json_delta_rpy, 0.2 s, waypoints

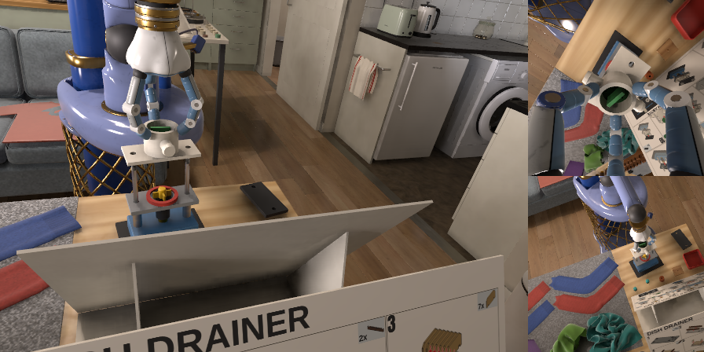R 479 -130 1034, 0 0 -100, 98 -18 0, 50, tips 0 -33 146, 29 16 146, -29 16 146. Base. Camera 980 -381 1285, -61 61 -52, 65 75 12

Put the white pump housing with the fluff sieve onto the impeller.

{"arm": {"position": {"x": -0.3, "y": -0.3, "z": -7.7}, "rotation": {"roll": 0.0, "pitch": 0.0, "yaw": -0.1}, "grip": 0.25, "thumb": {"thumb_x": 0.0, "thumb_y": 10.1, "thumb_z": -2.7}, "index": {"index_x": -12.5, "index_y": -8.5, "index_z": -4.2}, "middle": {"middle_x": 13.7, "middle_y": -8.0, "middle_z": -4.3}}, "base": {"forward": 0.2, "left": 0.1, "turn_left": 0.0}}
